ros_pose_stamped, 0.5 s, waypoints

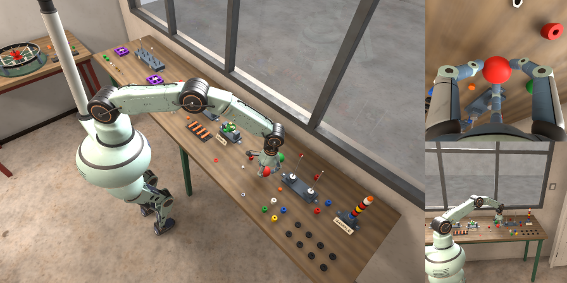R 420 -525 44, 1 -1 -100, 98 20 1, 50, tips 0 -33 146, 30 17 146, -28 16 146. Base. Camera -192 -851 1021, 42 49 -76, 76 -65 0
pose: {position: {x: 0.4203, y: -0.5254, z: 0.0440}, orientation: {x: 0.634, y: 0.773, z: 0.001, w: 0.006}}
gripper: {position: 0.0501}
thumb: {thumb_x: 0.0000, thumb_y: -0.0327, thumb_z: 0.1461}
index: {index_x: 0.0297, index_y: 0.0170, index_z: 0.1461}
middle: {middle_x: -0.0279, middle_y: 0.0162, middle_z: 0.1462}
base: {forward: 0.0000, left: 0.0000, turn_left: 0.000}

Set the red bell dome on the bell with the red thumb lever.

pose: {position: {x: 0.4210, y: -0.5144, z: 0.1426}, orientation: {x: 0.555, y: 0.832, z: 0.003, w: 0.003}}
gripper: {position: 0.0357}
thumb: {thumb_x: 0.0000, thumb_y: -0.0235, thumb_z: 0.1435}
index: {index_x: 0.0185, index_y: 0.0106, index_z: 0.1428}
middle: {middle_x: -0.0164, middle_y: 0.0099, middle_z: 0.1418}
base: {forward: 0.0000, left: -0.0002, turn_left: 0.000}
